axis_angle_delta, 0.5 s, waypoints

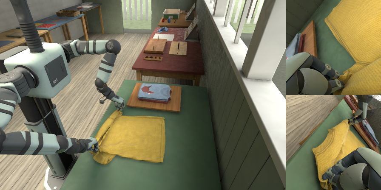R 351 -190 825, 3 7 -100, 17 98 8, 0, tips 7 42 102, 18 37 104, 5 48 108, -11 38 103. L 388 164 825, 1 -1 -100, -97 -25 0, 0, tips 13 -36 104, 18 -45 106, 5 -43 106, -11 -38 102. Base. Camera 765 -716 1610, -19 80 -58, 98 22 -2

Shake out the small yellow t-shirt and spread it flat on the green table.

right position: -1.1 0.0 -0.1; rotation: 0.12 0.81 0.57 0.1; gripper: 0.0; thumb: 1.0 2.9 -1.9; index: -0.2 -1.8 -1.0; middle: -0.1 -1.7 -1.0; ring: 0.0 0.0 0.0
left position: -1.6 0.0 -0.1; rotation: 0.82 0.45 0.36 0.1; gripper: 0.0; thumb: 0.6 -3.6 -2.3; index: -0.3 2.5 -1.3; middle: -0.1 1.1 -0.7
